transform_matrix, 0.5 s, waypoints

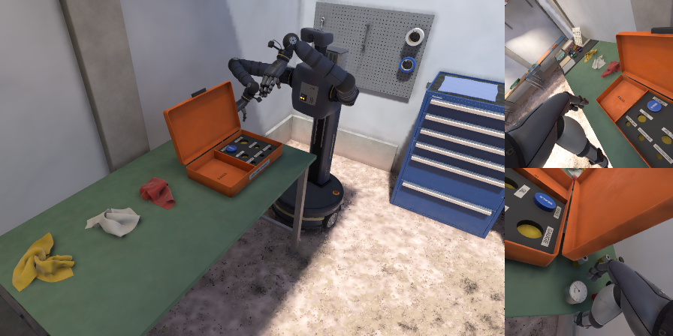R 462 -247 867, -3 -9 -100, 97 -24 -1, 68, tips 15 5 124, 24 88 125, 6 88 126, -10 40 66, -21 39 60. L 598 129 1217, 0 0 -100, -100 0 0, 96, tips 15 12 123, 21 -106 124, 4 -106 125, -13 -107 122, -28 -104 102. Base. Camera 1667 1095 1803, -57 -58 -58, -71 70 1
right matrix: 0.237 0.971 -0.027 0.462 0.967 -0.239 -0.086 -0.247 -0.090 -0.006 -0.996 0.867; gripper: 0.068; thumb: 0.015 0.005 0.124; index: 0.024 0.088 0.125; middle: 0.006 0.088 0.126; ring: -0.010 0.040 0.066; little: -0.021 0.039 0.060
left matrix: 0.001 -1.000 -0.001 0.598 -1.000 -0.001 -0.001 0.129 0.001 0.001 -1.000 1.217; gripper: 0.096; thumb: 0.015 0.012 0.123; index: 0.021 -0.106 0.124; middle: 0.004 -0.106 0.125; ring: -0.013 -0.107 0.122; little: -0.028 -0.104 0.102
base: 0.000 0.000 0.000

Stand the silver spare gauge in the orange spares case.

right matrix: 0.238 0.971 -0.022 0.471 0.967 -0.239 -0.087 -0.247 -0.090 -0.001 -0.996 0.834; thumb: 0.015 0.004 0.124; middle: 0.006 0.089 0.126; ring: -0.010 0.041 0.066
left matrix: 0.001 -1.000 -0.001 0.597 -1.000 -0.001 0.000 0.129 0.000 0.001 -1.000 1.217
base: 0.000 0.000 -0.001
